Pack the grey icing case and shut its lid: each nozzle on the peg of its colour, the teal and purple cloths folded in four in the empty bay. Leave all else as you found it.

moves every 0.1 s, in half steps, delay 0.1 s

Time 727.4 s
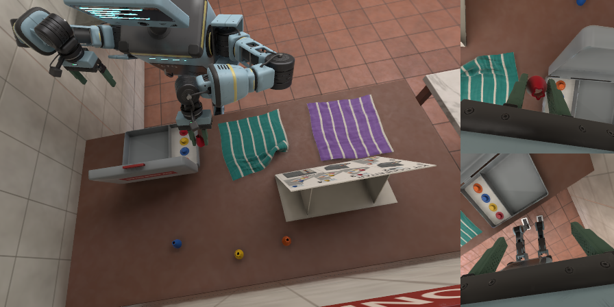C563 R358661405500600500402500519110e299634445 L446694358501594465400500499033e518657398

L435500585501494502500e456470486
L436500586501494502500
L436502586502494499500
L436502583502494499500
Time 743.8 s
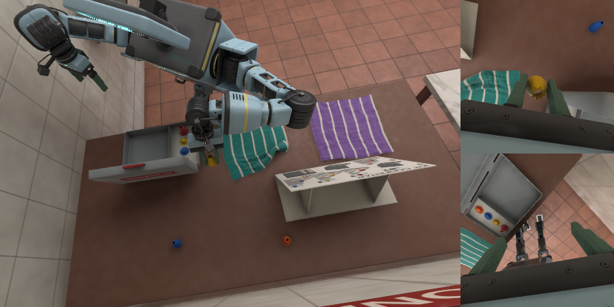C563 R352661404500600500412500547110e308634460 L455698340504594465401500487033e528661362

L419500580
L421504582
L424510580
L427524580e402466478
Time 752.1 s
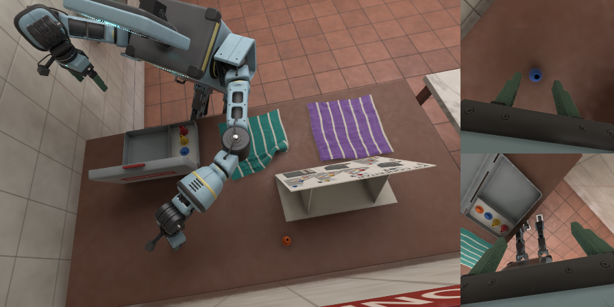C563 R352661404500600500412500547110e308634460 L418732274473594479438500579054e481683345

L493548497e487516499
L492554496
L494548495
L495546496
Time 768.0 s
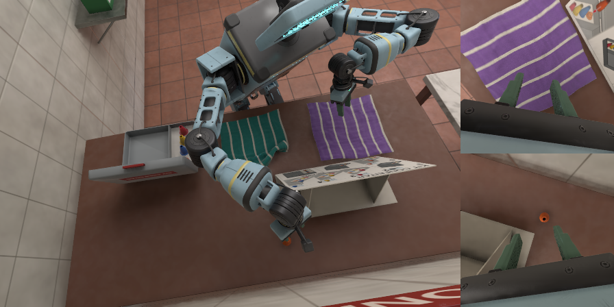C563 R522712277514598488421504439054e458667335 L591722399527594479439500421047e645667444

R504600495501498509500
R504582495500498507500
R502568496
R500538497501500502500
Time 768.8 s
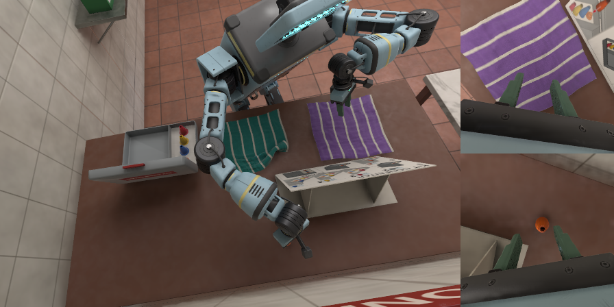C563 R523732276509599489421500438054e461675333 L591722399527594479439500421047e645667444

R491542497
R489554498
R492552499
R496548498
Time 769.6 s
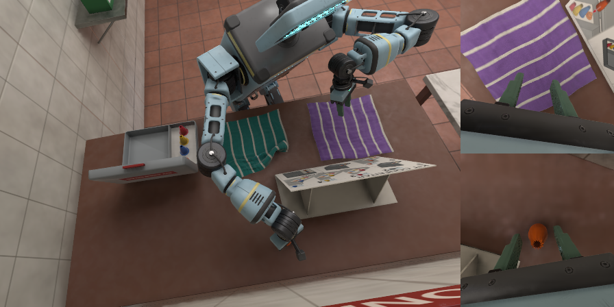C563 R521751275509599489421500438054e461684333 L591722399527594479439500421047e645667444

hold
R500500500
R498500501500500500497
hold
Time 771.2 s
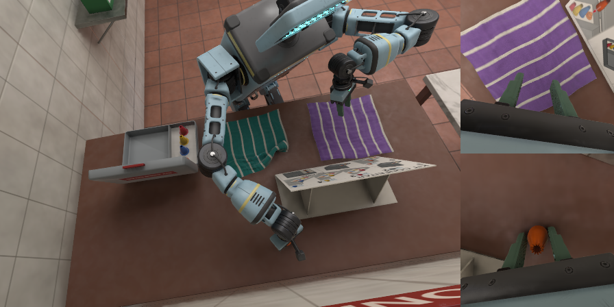C563 R521752275509599489421500438034e461684333 L591722399527594479439500421047e645667444

R500500500500500500497
hold
R500500500500500500497
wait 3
R498472501500500500497
R498442501
R500422503
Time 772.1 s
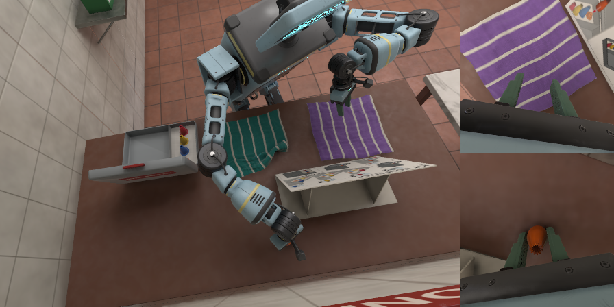C563 R521748275509599489421500438032e460682333 L591722399527594479439500421047e645667444

R498420504
R497416507
R497414507e495456503 L500502500501502502500
R498406511 L499502498502502503500
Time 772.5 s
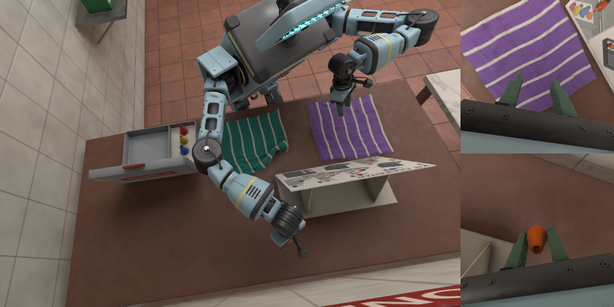C563 R520731276509599489421500438032e458674334 L591722399527594479439500421047e645667444

R499396513 L499502498502502503500
R500394514501502502500 L499502498502504503500
R500392514 L500502497502504503500
R500392514498502501500 L502502499502502503500
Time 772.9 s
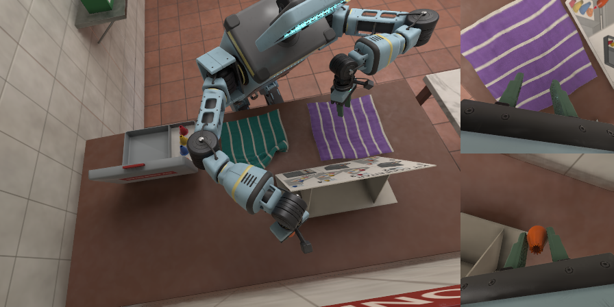C563 R520708279509599489421500439032e459664335 L591723399524595480437500422047e646668445

R499392516 L500502500502502503500
R498392518500502500500 L499504498503504505500
R499394523e517446517 L498504497506506505500
R499402540500504500500 L499506496508508509500
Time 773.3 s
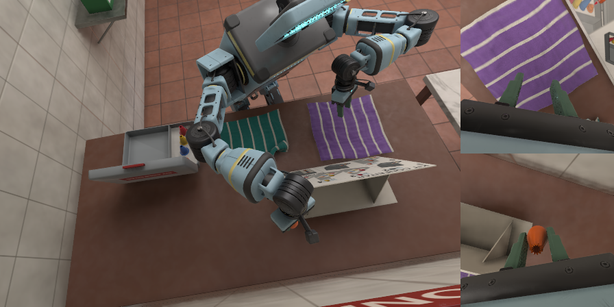C563 R520685283509599489420500440032e462654338 L591724398521596482435500424047e647669445

R498416560500506500500 L498510494512512514500
R496446581501508502500 L497514492517516517500
R495476591501510502500 L497516492521520520500
R493494585500510500500 L497516492520518518500
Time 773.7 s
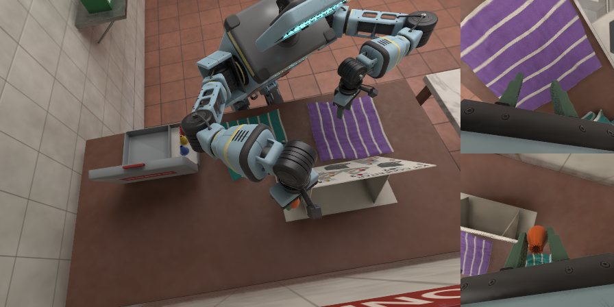C563 R519670297508599488417500444032e456648341 L591726397509599491428500431047e648673447

R495500569502508499500 L497512492515514514500
R497502541 L499508496508508509500
R500502514
hold
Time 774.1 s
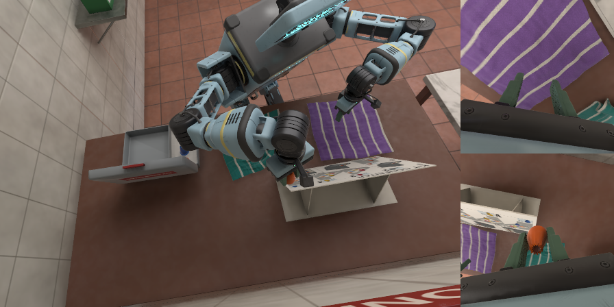C563 R519669309508599488415500448032e451648342 L590728396499600500422499437047e648676446

hold
hold
B494498494
B482496484
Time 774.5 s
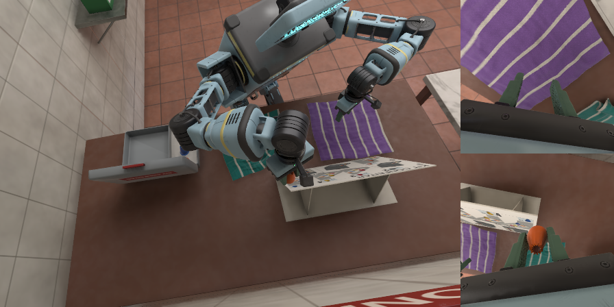C563 R519670309507599488415500448032e450648343 L590728396500600500422499437047e647676446

B469493472
B458491461
B449490453
B442489447
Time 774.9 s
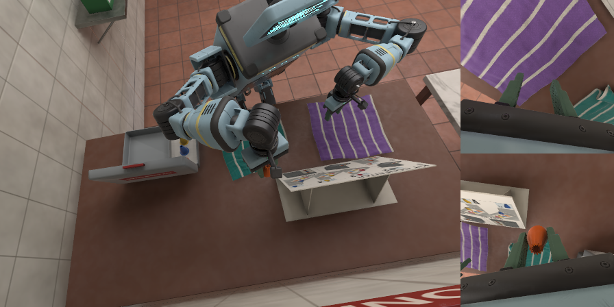C563 R494670319506599488410500456032e426648362 L573728399499600500417500445047e633676444

B438488443
B437488441
B438488442
B442489446
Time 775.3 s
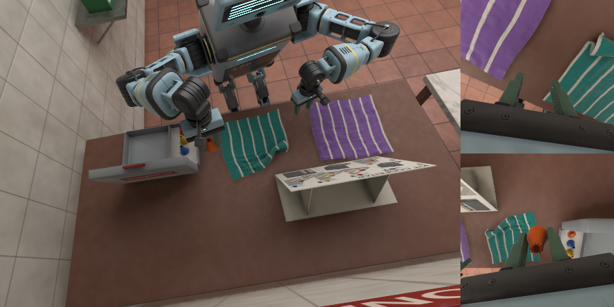C563 R451670345504599487404501472032e391648399 L543728410500600500409500460047e609676444

B448490452
B456492459
B467493469
B480496481
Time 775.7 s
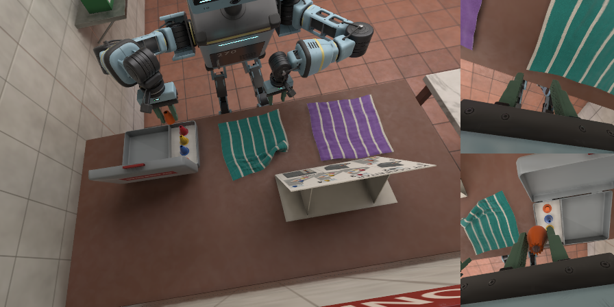C563 R420669371503599486401501485032e370648429 L520728422500600500404500473047e592676446

R503502493501500502500 B492498492
hold
R504502495
hold
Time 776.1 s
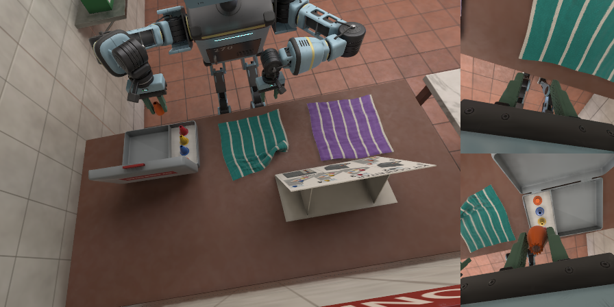C563 R416670374502599486401500487032e368648432 L517728424500600500403500475047e590676446

hold
hold
hold
hold
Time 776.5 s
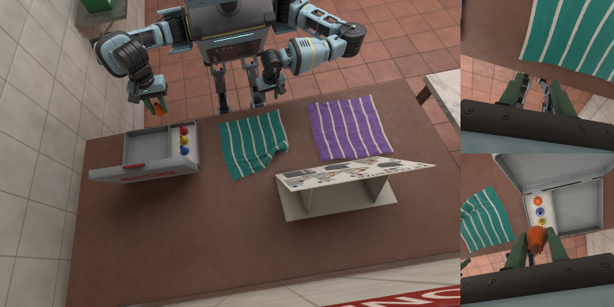C563 R416670374502599486401500487032e368648432 L517728424500600500403500475047e590676446

R505502469
R509510443
R511548439500502500500
R508584453
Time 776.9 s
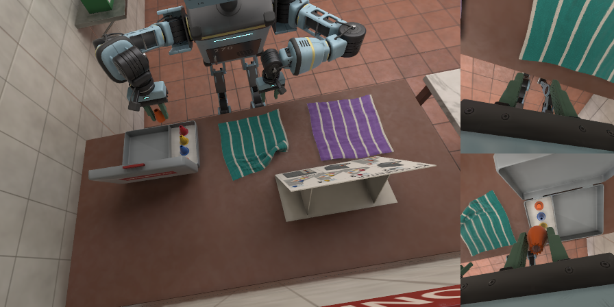C563 R417674365502599487401500488032e373650428 L517728424500600500403500475047e590676446

R502604472
R500606486e479542495
R500610493e476542500
R503610493e482546495
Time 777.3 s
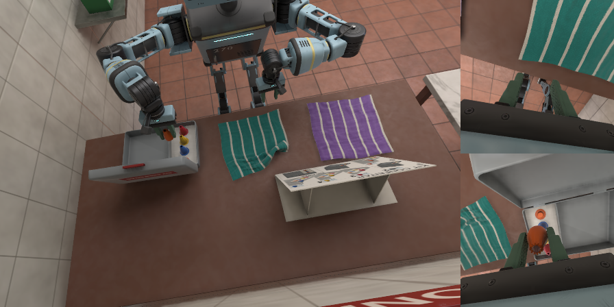C563 R418696361501599486401500488032e370659426 L517728424500600500403500475047e590676446

R503610493e485548496
R501608492e491544494
R500594493e492536499
R502574496
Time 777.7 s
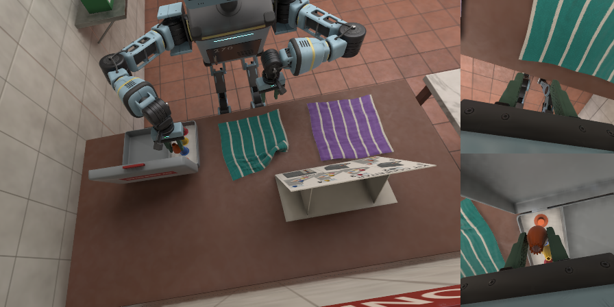C563 R418719360501599486401500488032e368668425 L517728424500600500403499475047e590676446

R499542498
R500512500
hold
hold
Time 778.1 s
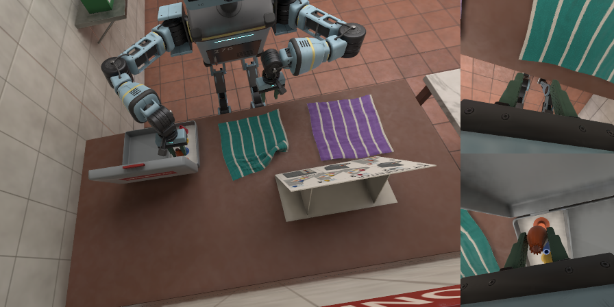C563 R418725360501599486401500488032e367671425 L517728424500600500403500475047e590676446

R495524503
R491548508
R490558510
R493554507
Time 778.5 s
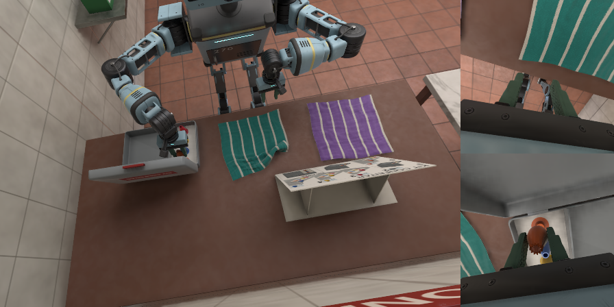C563 R416733361501599486401500488032e365674426 L517728424500600500403500475047e590676446

R496552505
R498548501
R500538500
R500528500
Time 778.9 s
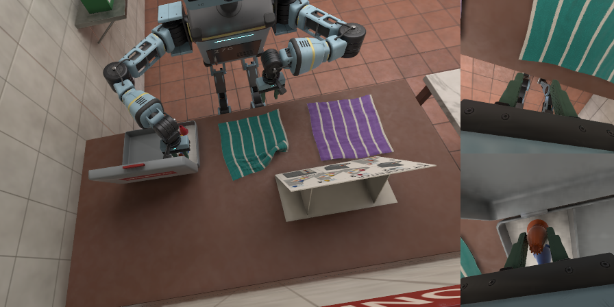C563 R416743361501599486401500488032e365679425 L517728424500600500403500475047e590676446

R500526500
R500524500
R500514500e503500498
Re502496499
